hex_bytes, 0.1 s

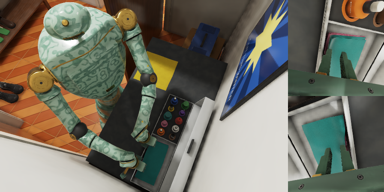R -69 1244 41, 31 94 -14, -85 34 40, 20. L -9 1247 172, 30 94 -14, 85 -33 -40, 20. Base. Camera 1299, -4 93 36, 100 5 0

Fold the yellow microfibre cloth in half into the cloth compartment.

8007F37DC800800800D107FB8027D8800800800D0F800800800
